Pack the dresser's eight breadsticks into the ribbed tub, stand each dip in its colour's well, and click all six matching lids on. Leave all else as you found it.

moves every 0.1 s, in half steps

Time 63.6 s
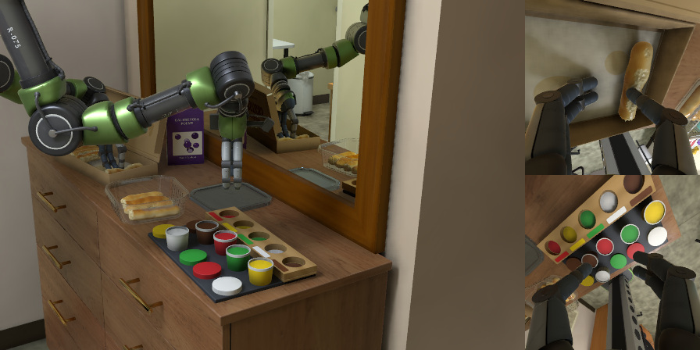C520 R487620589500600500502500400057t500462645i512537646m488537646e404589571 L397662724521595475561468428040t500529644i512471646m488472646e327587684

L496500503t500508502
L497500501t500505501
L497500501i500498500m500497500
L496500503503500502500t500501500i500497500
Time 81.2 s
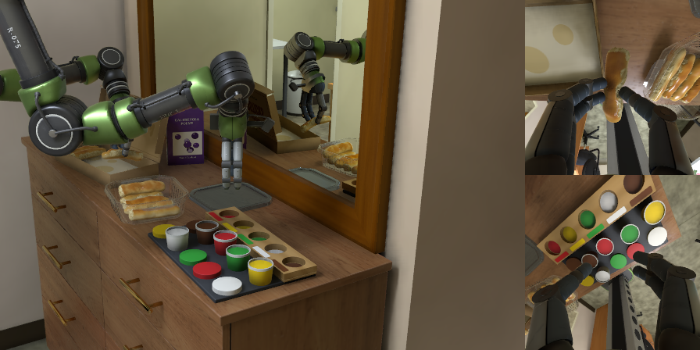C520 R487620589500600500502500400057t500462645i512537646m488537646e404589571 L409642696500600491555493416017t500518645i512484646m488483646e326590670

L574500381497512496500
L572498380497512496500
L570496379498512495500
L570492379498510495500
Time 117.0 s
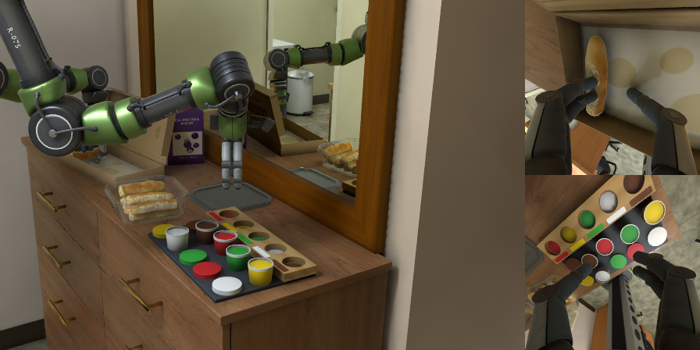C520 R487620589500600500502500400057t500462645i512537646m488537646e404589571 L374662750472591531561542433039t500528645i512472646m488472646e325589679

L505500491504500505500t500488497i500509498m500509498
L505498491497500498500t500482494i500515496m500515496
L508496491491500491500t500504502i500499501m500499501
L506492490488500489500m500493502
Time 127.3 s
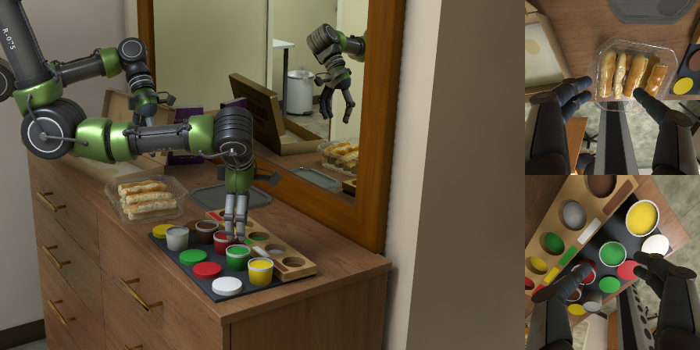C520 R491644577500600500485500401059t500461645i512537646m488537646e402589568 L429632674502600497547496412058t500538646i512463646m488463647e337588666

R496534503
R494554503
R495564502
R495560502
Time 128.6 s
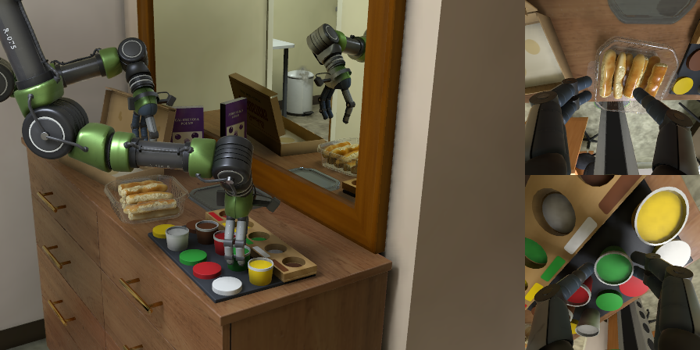C520 R491658577500600500485500401050t500466645i512533646m488533646e403589568 L429632674502600497547496412058t500538646i512463646m488463647e337588666

Rt500505500i500495500m500495500
Rt500501500i500499500m500499500
Rt500503500i500498500m500498500
Rt500506498i500496499m500496499
Rt500509498i500494499m500494499
R497486501m500494499
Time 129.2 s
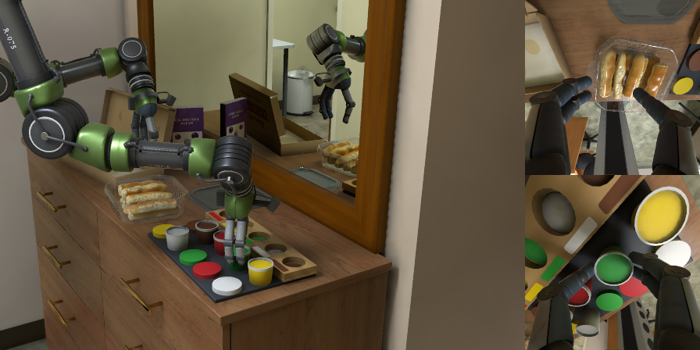C520 R491658577500600500485500401043t500470645i512530646m488531646e403589568 L429632674502600497547496412058t500538646i512463646m488463647e337588666

R497468501t500508499i500493499m500492499
R498440503
R500422512
R513426542
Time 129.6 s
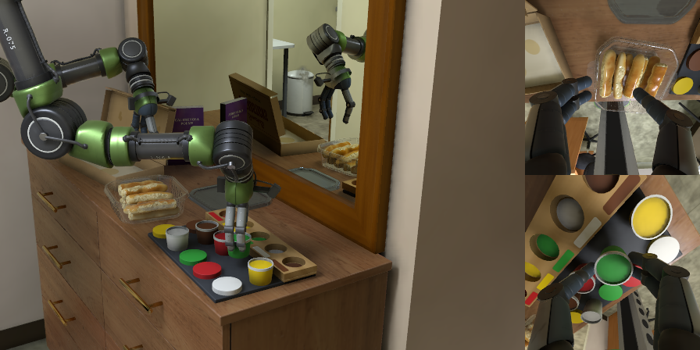C520 R491649578500600500485500401042t500470645i512529646m488530647e402589568 L429632674502600497547496412058t500538646i512463647m488463647e337588666

R528444577
R540468609
R546488622
R544512618
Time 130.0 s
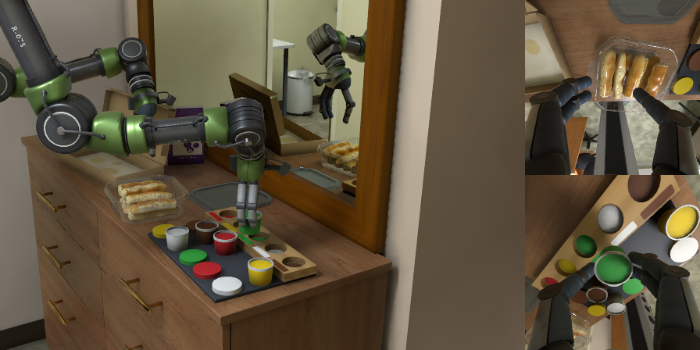C520 R498644595500600500485500401042t500470645i512529646m488530647e407588572 L429632674502600497547496412058t500538646i512463646m488463647e337588666

R537532601
R522548567
R508556534 L497498498
R500554512
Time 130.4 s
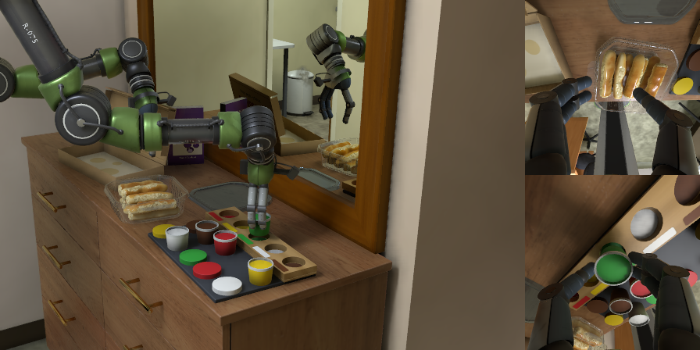C520 R502652606499600500485500401042t500470645i512529646m488530647e414585576 L429632674502600497547496412058t500538646i512463646m488463647e337588666

R496544503
R498526499
hold
hold
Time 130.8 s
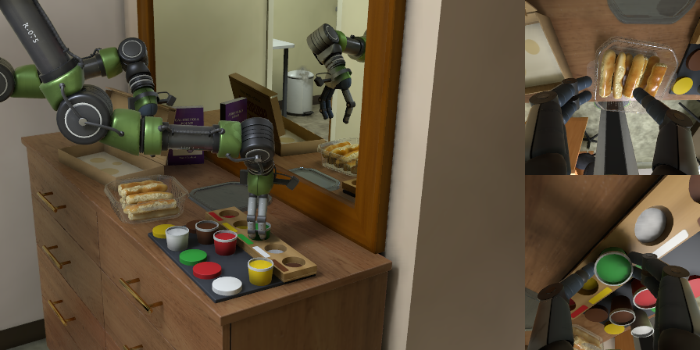C520 R502656606500600500485500401042t500470645i512529646m488530647e415584576 L429632673502600497547496412058t500538646i512463646m488463647e337588666

R497500501
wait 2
Rt500504499i500497499m500496499
Rt500499500i500499500m500499500
Rt500498500i500502500m500502500
Rt500497500i500503500m500503500
Rt500497500i500504500m500504500
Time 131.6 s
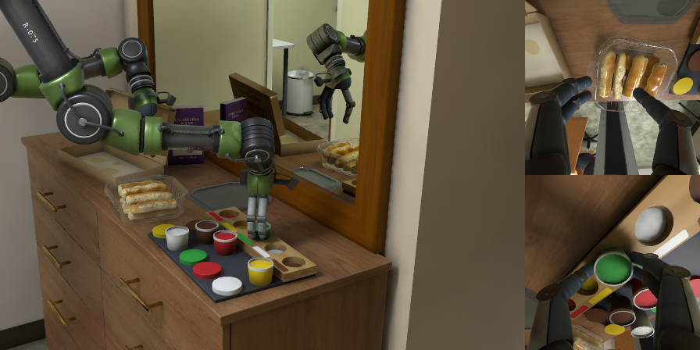C520 R502657606500600500485500401047t500468645i512531646m488532647e415584576 L429632674502600497547496412058t500538646i512463646m488463647e337588666

Rt500494500i500506500m500506500
hold
Rt500496500
hold
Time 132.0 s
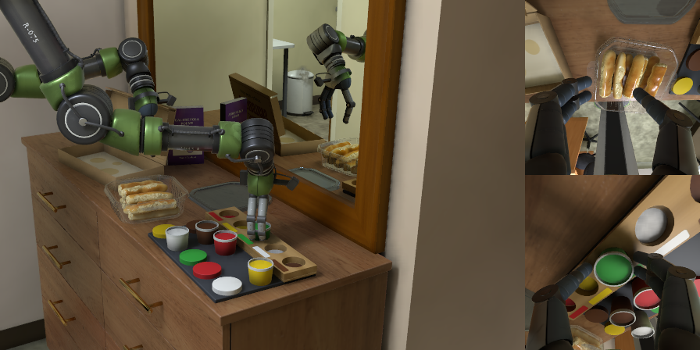C520 R502657606500600500485500401058t500462645i512537646m488537646e415584576 L429632674502600497547496412058t500538646i512463646m488463647e337588666

hold
R497486501
R497464501
R485442494500498500500
R463430479500496500500
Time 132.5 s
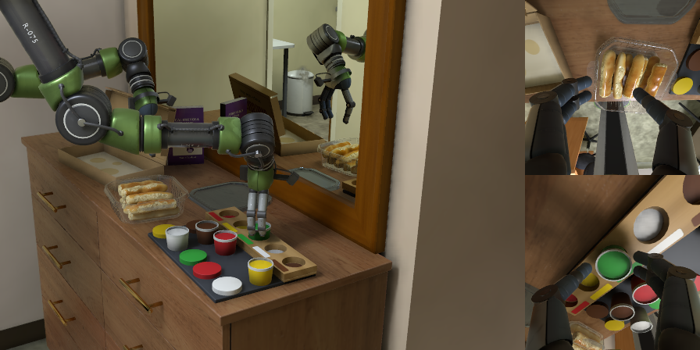C520 R502653606500600500485500401058t500462645i512537646m488537646e414585576 L429632674502600497547496412058t500538646i512463646m488463647e337588666

R435436464500492500500
R414456452500490500500
R410474452500488500500
R419486457500490500500
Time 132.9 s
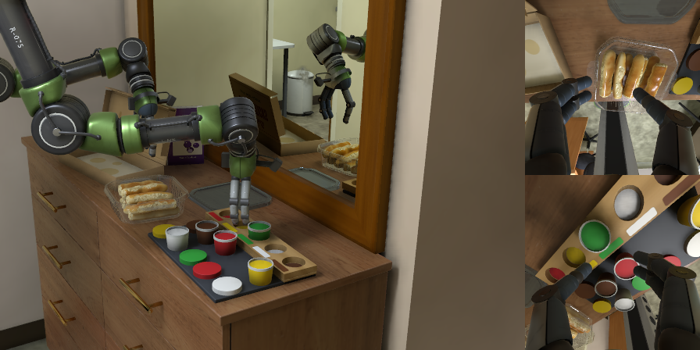C520 R490644600501600500490500401058t500462645i512537646m488537646e402589573 L429632674502600497547496412058t500538646i512463646m488463647e337588666

R441492470499492502500
hold
hold
hold
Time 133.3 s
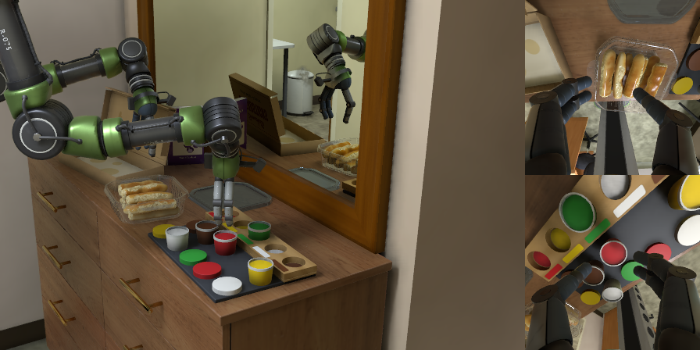C520 R483643596500600500493500400058t500462645i512537646m488537646e396591572 L429632674502600497547496412058t500538646i512463646m488463647e337588666

hold
hold
hold
hold
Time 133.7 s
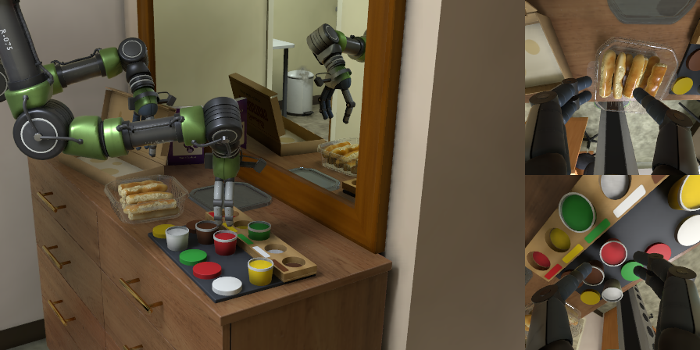C520 R483644596500600500494500400058t500462645i512537646m488537646e396591572 L429632674502600497547496412058t500538646i512463646m488463647e337588666

R496514500501500498500
R496534500
R494556499
R496566500
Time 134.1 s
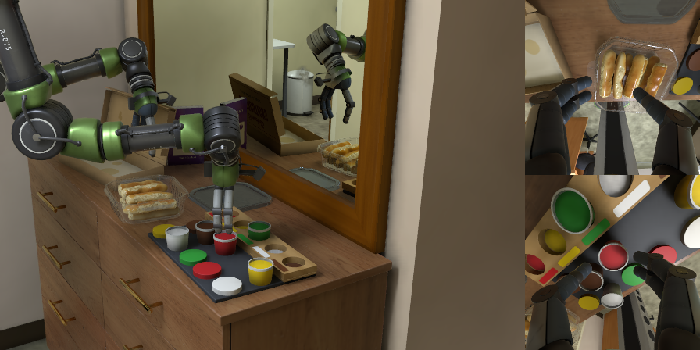C520 R483649596500600500494500400058t500462645i512537646m488537646e395591572 L429632674502600497547496412058t500538646i512463647m488463647e337588666

R496560500
R497548501
R497528501
R497514501
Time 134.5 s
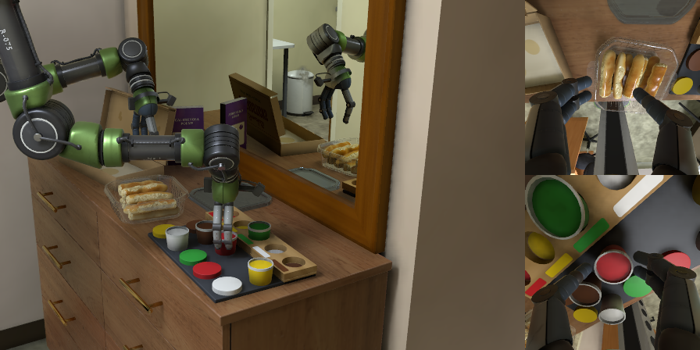C520 R483657596500600500493500400058t500462645i512537646m488537646e396591572 L429632674502600497547496412058t500538646i512463647m488463647e337588666

hold
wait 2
Rt500504500i500496500m500496500
Rt500505500i500495500m500495500
Rt500505500m500495500
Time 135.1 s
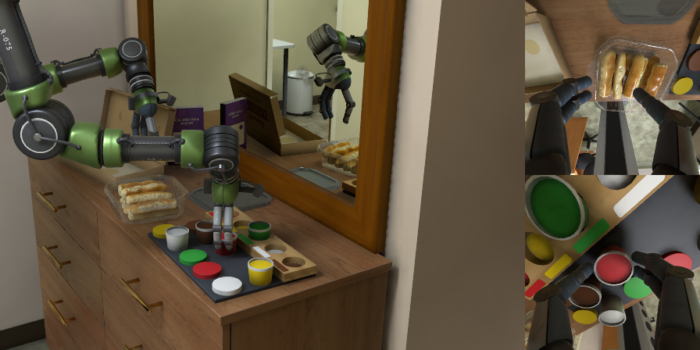C520 R483658596500600500494500400051t500465645i512534646m488534647e396591572 L429632674502600497547496412058t500538646i512463646m488463647e337588666

Rt500505500i500495500m500495500
Rt500505500i500495500m500495500
Rt500501500i500499500m500499500
Rt500503499i500498499m500497499
Rt500507498i500495499m500495499
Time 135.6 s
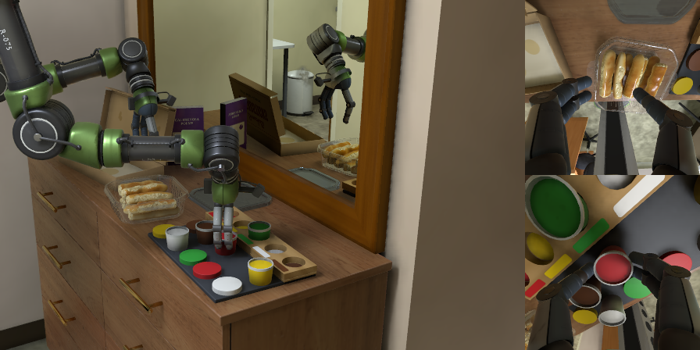C520 R483658596500600500494500400045t500469645i512531646m488531646e396591572 L429632674502600497547496412058t500538646i512463646m488463647e337588666

R498496499t500508498i500494499m500494499
R498484499t500508499i500493499m500493499
R497468501
R496440503t500508499
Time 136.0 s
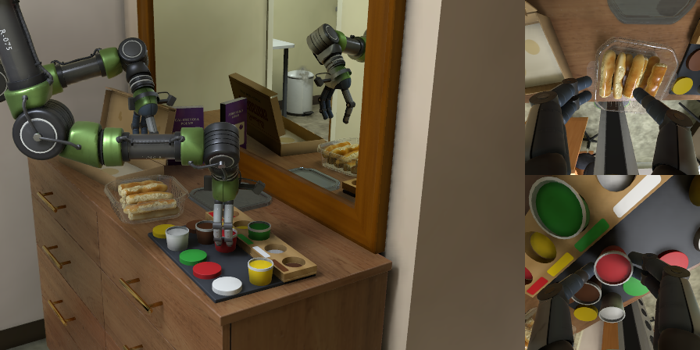C520 R483655596500600500493500400042t500470645i512529646m488530646e396591572 L429632674502600497547496412058t500538646i512463647m488463647e337588666

R496422511
R497426546
R499444584
R501468617
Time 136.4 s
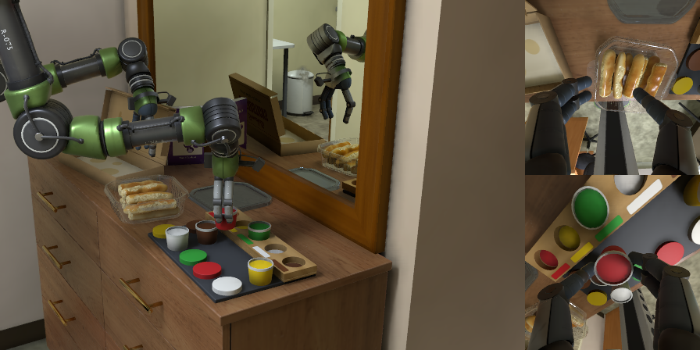C520 R483644604500600500494500400042t500470645i512530646m488530646e395591573 L429632673502600497547496412058t500538646i512463646m488463647e337588666

R502484632
R499494637
R497500636
R499514625
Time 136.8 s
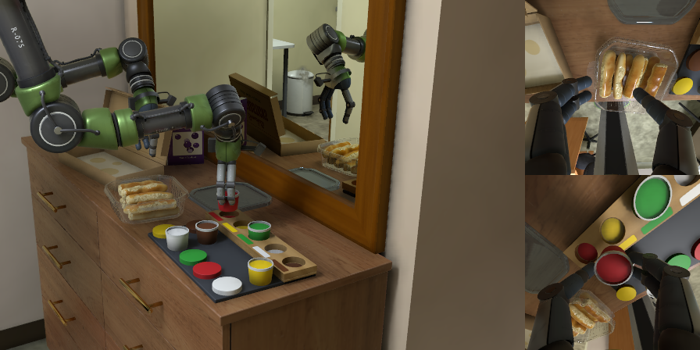C520 R483644626500600500494500400042t500470645i512530646m488530646e400590578 L429632674502600497547496412058t500538646i512463647m488463647e337588666

R498532609
R498550572
R497558537
R496554511
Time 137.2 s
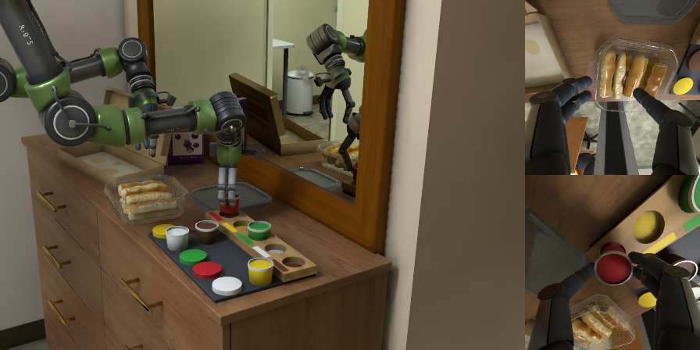C520 R483652638500600500493500400042t500470645i512530646m488530646e404588583 L429632674502600497547496412058t500538646i512463646m488463647e337588666

R497544501
R498526499
hold
hold
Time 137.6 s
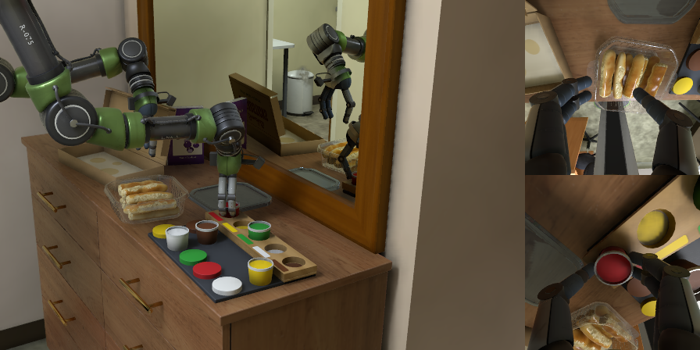C520 R483657638500600500494500400042t500470645i512530646m488530646e404588584 L429632674502600497547496412058t500538646i512463646m488463647e337588666

hold
hold
hold
R497498498
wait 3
R498498499t500506499i500495499m500495499
Rt500502500i500498500m500498500
Rt500499500i500501500m500501500
Rt500498500i500502500m500502500
Rt500497500i500503500m500504500
Rt500496500i500504500m500504500
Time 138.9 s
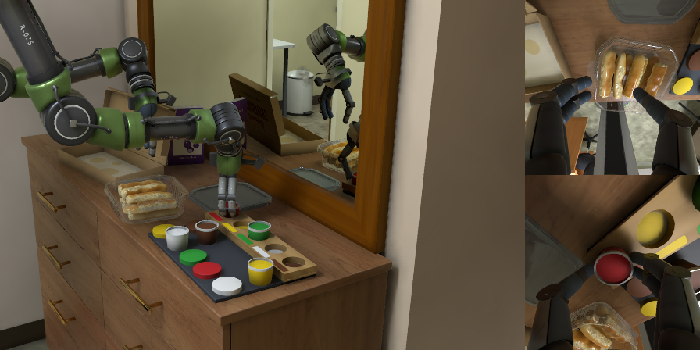C520 R483657638500600500494500400047t500468645i512532646m488532647e404588584 L429632674502600497547496412058t500538646i512463646m488463647e337588666

Rt500494500i500506500m500505500
Rm500504500
hold
hold
R497494501t500499500
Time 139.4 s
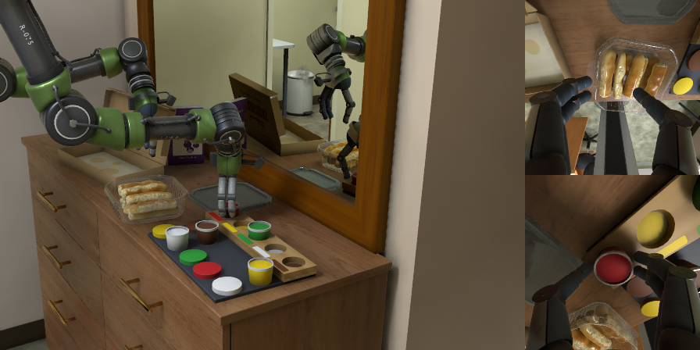C520 R483657638500600500494500400058t500462645i512537646m488537646e404588584 L429632674502600497547496412058t500538646i512463646m488463647e337588666

R497476498
R496454495
R489436475500502500500
R477432451500504500500
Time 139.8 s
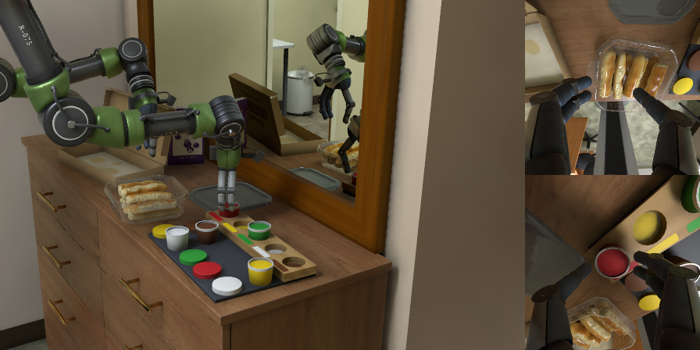C520 R483651637501600500493500400059t500462645i512537646m488537646e403588583 L429632674502600497547496412058t500538646i512463647m488463647e337588666

R465448423500506500500
R458468403500508500500
R454484394500510500500
R456492395499510502500
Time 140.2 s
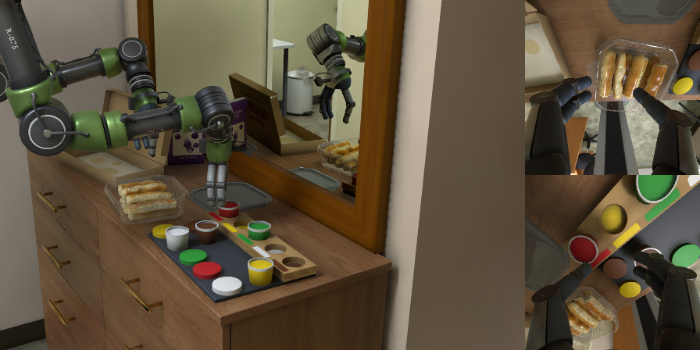C520 R477644623501600501489501401059t500461645i512537646m488537646e393591576 L429632674502600497547496412058t500538646i512463646m488463647e337588666

R461494410499508502500
R471494429
R481496457498504499500
hold
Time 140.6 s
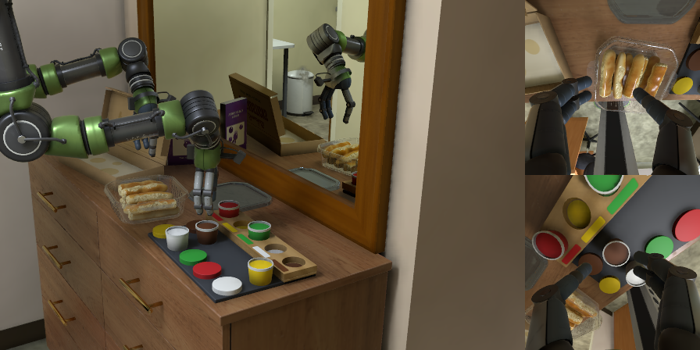C520 R472643610500600501485501401059t500461645i512537646m488537646e385593572 L429632674502600497547496412058t500538646i512463646m488463647e337588666

hold
hold
hold
R497516498
R497536498499500502500
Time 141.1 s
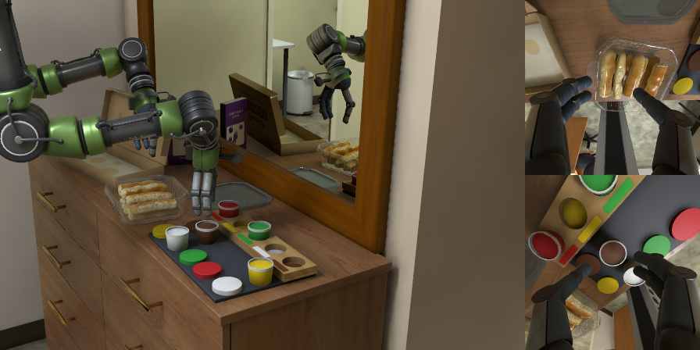C520 R472644609501600500485500401059t500461645i512537646m488537646e384593572 L429632674502600497547496412058t500538646i512463646m488463647e337588666

R496556500
R497566501
R497562501
R497550501
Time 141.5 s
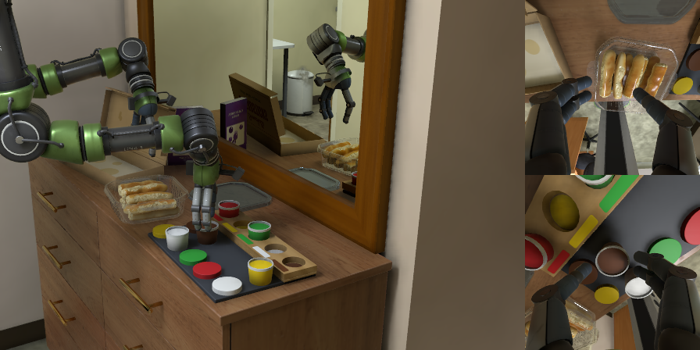C520 R472654609500600500485500401059t500461645i512537646m488537646e385593572 L429632674502600497547496412058t500538646i512463646m488463647e337588666

R497530501
hold
hold
hold
Rt500504500i500496500m500496500
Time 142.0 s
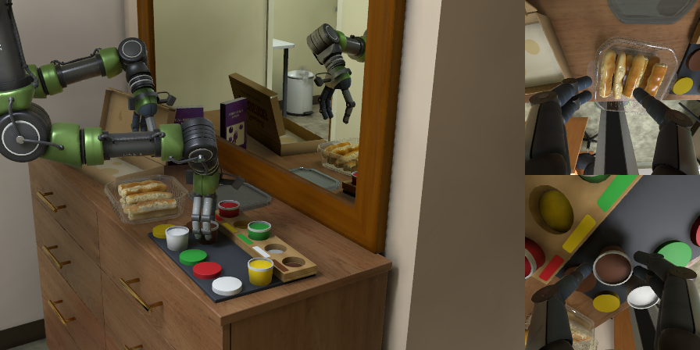C520 R472658609500600500485500401058t500462645i512537646m488537646e385593572 L429632674502600497547496412058t500538646i512463646m488463647e337588666

R498498499t500505500i500495500m500495500
Rt500505500m500495500
Rt500505500i500495500m500495500
Rt500505500i500495500m500495500
Rt500504500i500495500m500496500
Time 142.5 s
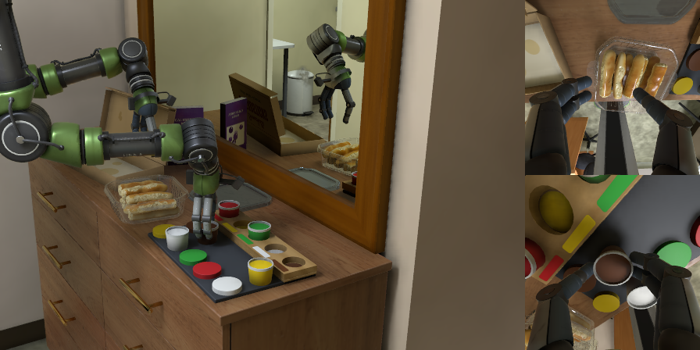C520 R472658609500600500485500401046t500468645i512531646m488531647e385593572 L429632674502600497547496412058t500538646i512463646m488463647e337588666

Ri500499500m500498500
Rt500506498i500497499m500496499
R497496501t500508498i500495499m500494499
R497484501
R498466499t500508499i500493499m500492499
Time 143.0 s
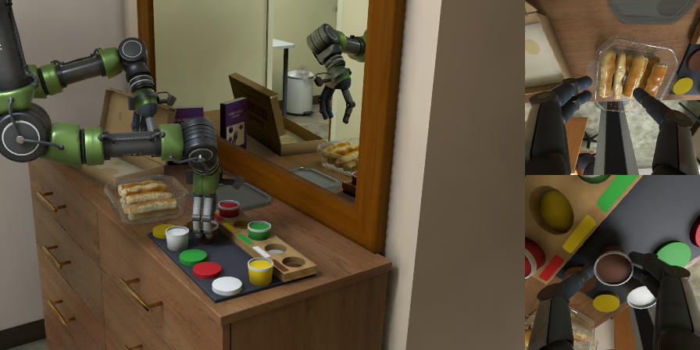C520 R472657609500600500485500401043t500470645i512530646m488530647e385593572 L429632674502600497547496412058t500538646i512463646m488463647e337588666

R502438497
R513418489
R544424467500502500500t500508498
R575448444500504500500
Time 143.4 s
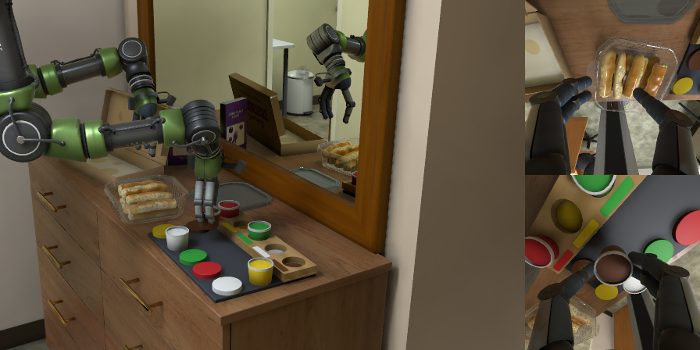C520 R474647607500600500484500401042t500470645i512529646m488529647e386593573 L429632674502600497547496412058t500538646i512463646m488463647e337588666

R601474426499506502500
R613490417499506502500
R616496416500506500500
R614498415500506500500
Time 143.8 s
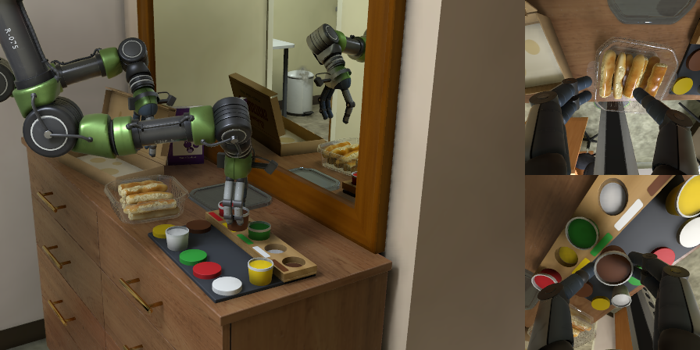C520 R492644595499600500481500402042t500470645i512529646m488529647e403589572 L429632674502600497547496412058t500538646i512463646m488463647e337588666

R612496414
R611498416498506499500
R607510420499506497500
R597526428499506497500
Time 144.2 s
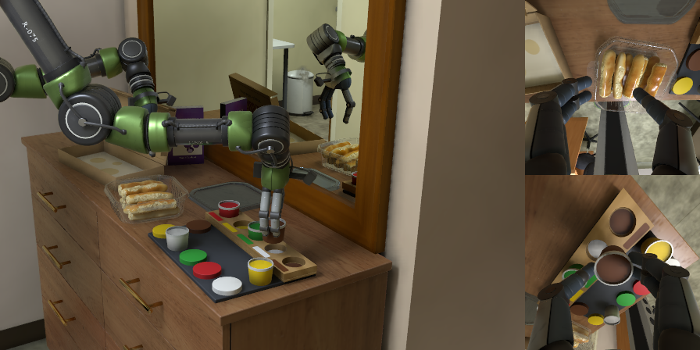C520 R511644581499600500478500402042t500470645i512529646m488529647e422581568 L429632673502600497547496412058t500538646i512463646m488463647e337588666

R567544450
R534556473
R507558492
R497548498
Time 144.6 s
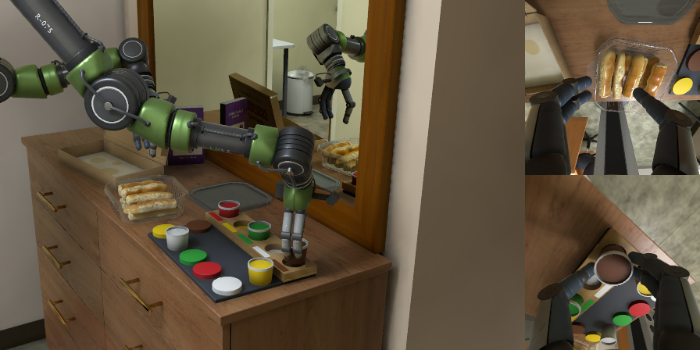C520 R520653575499600500477500403042t500470645i512529646m488530647e433573565 L429632673502600497547496412058t500538646i512463647m488463647e337588666

R496528500
hold
hold
hold
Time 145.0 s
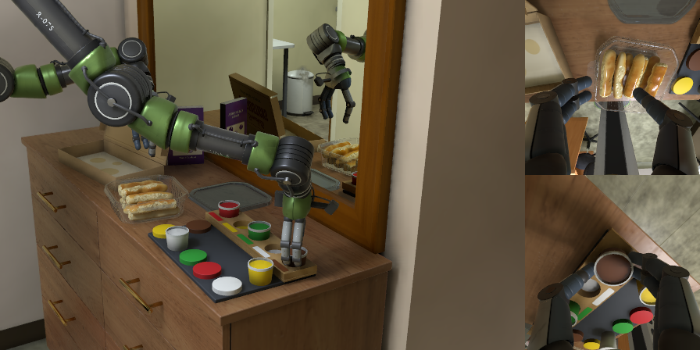C520 R520657575500600500477500403042t500470645i512529646m488529647e435572565 L429632674502600497547496412058t500538646i512463646m488463647e337588666

hold
Rt500504499i500497499m500496499
Rt500501500i500500501m500500501
Rt500499500i500502500m500502500
Rt500498500i500503500m500503500
Rt500496500i500504500m500504500
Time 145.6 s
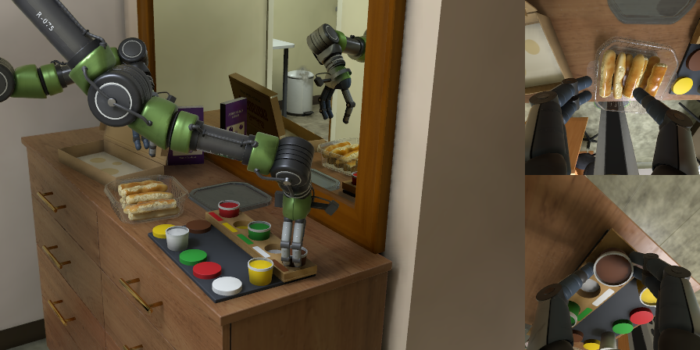C520 R520657575500600500477500403047t500468645i512532646m488532647e435572565 L429632674502600497547496412058t500538646i512463646m488463647e337588666

Rt500493500i500506500m500507500
hold
R495496502
Ri500502500
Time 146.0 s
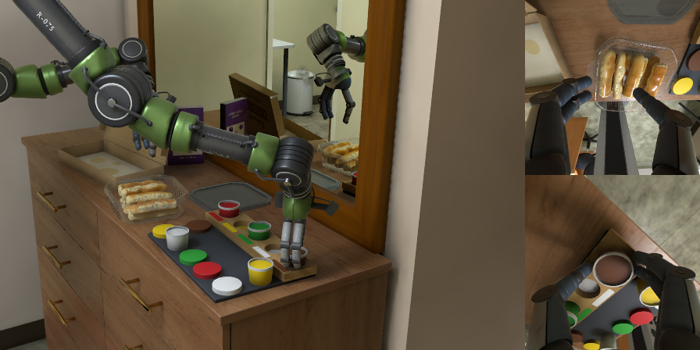C520 R520657575500600500476500403058t500462645i512537646m488538647e435572565 L429632674502600497547496412058t500538646i512463646m488463647e337588666

hold
R497486501
R497464501
R486442492500498500500
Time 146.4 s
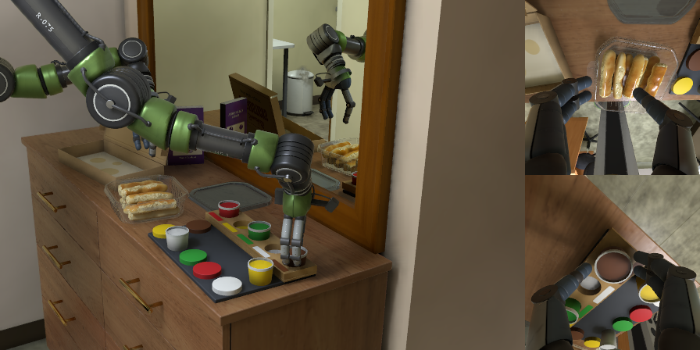C520 R520654575500600500477500403059t500462645i512537647m488538647e434573565 L429632674502600497547496412058t500538646i512463646m488463647e337588666

R464430478500496500500
R437436460500492500500
R417454447500490500500
R412474444500488500500
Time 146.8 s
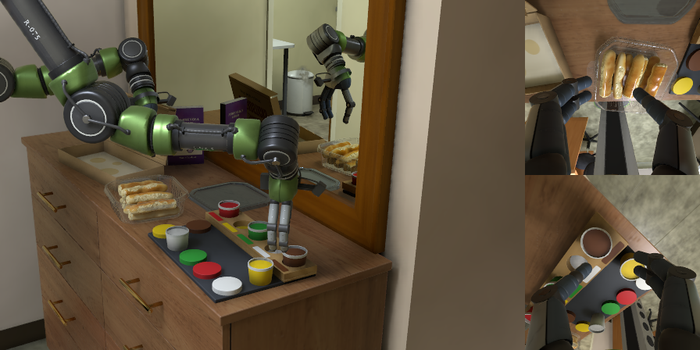C520 R511645568500600500481500402059t500462645i512537647m488538647e424580564 L429632674502600497547496412058t500538646i512463646m488463647e337588666

R423486450499490502500
R444492464499492502500
hold
hold
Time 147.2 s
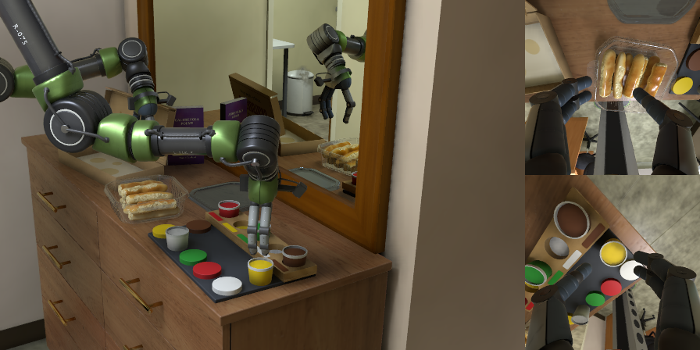C520 R503644562500600500485500401059t500462645i512537647m488538647e415584562 L429632673502600497547496412058t500538646i512463646m488463647e337588666

hold
R496498500
hold
R496500500
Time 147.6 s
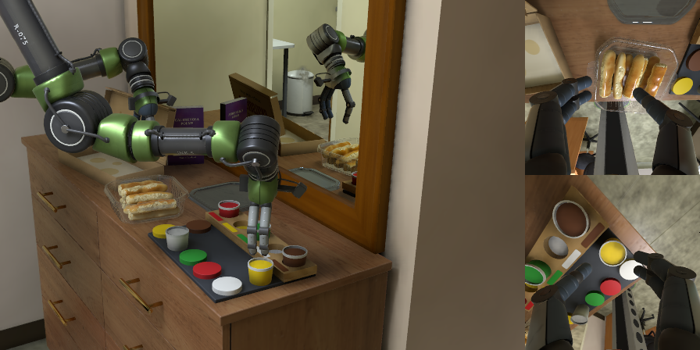C520 R503644562499600500485500401059t500462645i512537647m488538647e415584562 L429632674502600497547496412058t500538646i512463646m488463647e337588666

R496514500
R497534501501500498500
R497552501
R497562501
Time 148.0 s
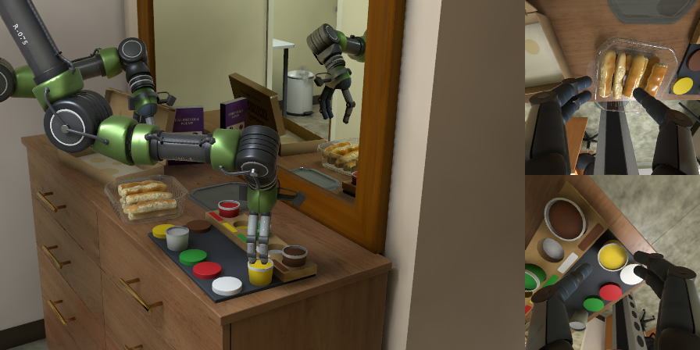C520 R502650562500600500485500401059t500462645i512537647m488538647e415584562 L429632674502600497547496412058t500538646i512463646m488463647e337588666

R496558500
R496548500
R496528500
R497512501
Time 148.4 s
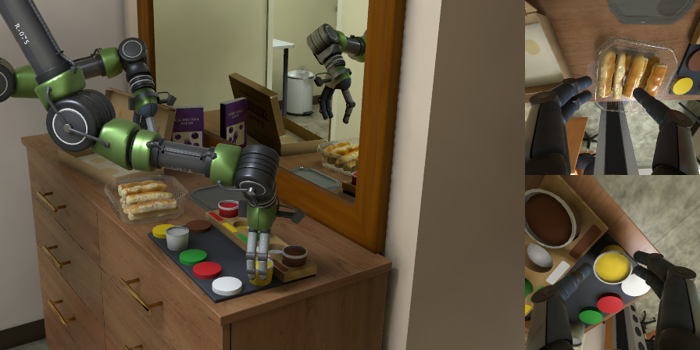C520 R502658562500600500485500401059t500462645i512537647m488538647e416583562 L429632674502600497547496412058t500538646i512463646m488463647e337588666

R497502501
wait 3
Rt500505500i500495500m500495499
hold
Rt500505500i500495500m500495500
